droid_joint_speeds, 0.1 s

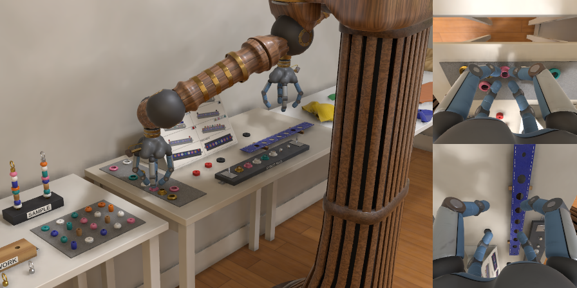R joints 72 103 -129 120 81 -50 -81, 494 -450 139, 0 0 -100, -62 79 0, 96, tips 0 -58 179, 58 0 178, 0 58 178, -58 0 178. L joints 71 70 -114 109 62 -75 -95, 555 357 39, 0 0 -100, 78 62 0, 30, tips 0 25 179, 25 0 179, 0 -25 179, -25 0 179. Torso joints 480. Base. Camera -726 1727 942, 55 -75 -38, -81 -59 1

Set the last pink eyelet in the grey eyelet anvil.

[0.00, 0.00, 0.00, 0.00, 0.00, 0.00, 0.00, 0.51, 0.000, 0.000, 0.000, 0.000, 0.000, 0.000, 0.000, 0.000, 0.000, 0.000, 0.000, 0.000, -0.01, -0.04, -0.04, -0.07, -0.04, 0.04, -0.02, 0.85, 0.000, -0.011, -0.007, -0.016, 0.000, 0.000, 0.000, 0.010, 0.000, 0.024, 0.000, 0.002, 0.000, 0.000, 0.000, 0.00]
